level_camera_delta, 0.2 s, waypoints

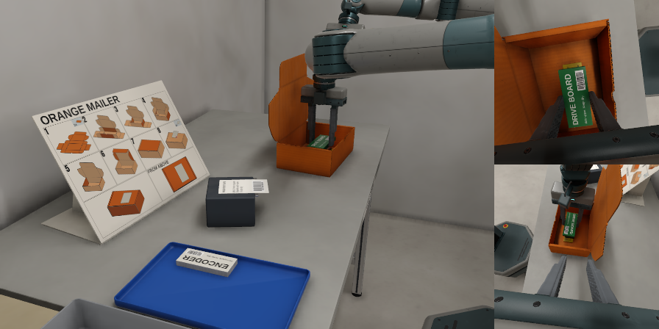R 297 272 1538, -28 82 -51, -89 -2 46, 42. L 225 448 1320, 0 100 -1, 89 -1 -46, 51. Base. Camera 1292, 0 37 93, 100 1 0

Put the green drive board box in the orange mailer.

R500500500500500500500 L502523503501500500490 B500500500
